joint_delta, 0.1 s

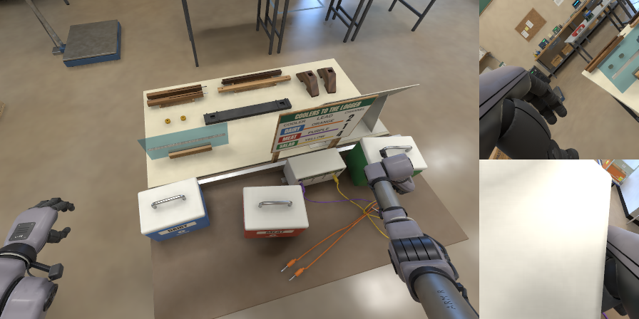R joints 20 34 45 -2 -69 92, 402 -690 840, 3 6 -100, -24 -97 -7, 5, tips 14 38 124, 22 60 126, 5 58 125, -12 43 56, -28 40 51. L joints -12 46 126 20 -50 20, 487 395 1074, 38 8 -92, -92 17 -36, 40, tips 15 -19 124, 23 -75 126, 5 -74 125, -13 -75 122, -34 -75 110. Torso joints 563. Base. Head -15 60. Camera 223 -17 1659, 48 -13 -87, -26 -97 0

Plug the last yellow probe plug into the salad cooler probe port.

R504501501501508498495t503519491i500488495m500491496r500500500l500500500 L508493498503495491501t500500500i500501500m500500500r500500500l500500500
